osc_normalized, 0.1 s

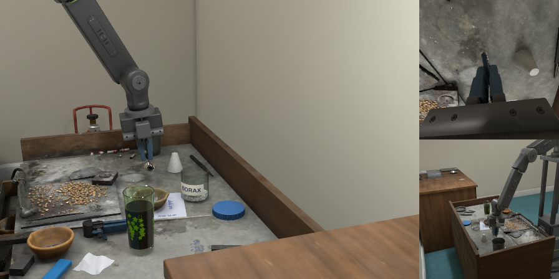R 506 72 500, 11 4 -99, 99 -8 10, 7. Camera 312 -1017 892, 30 90 -31, 95 -31 0

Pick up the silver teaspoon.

[0.031, -0.028, 0.077, 0.064, 0.017, -0.090, 1.00]
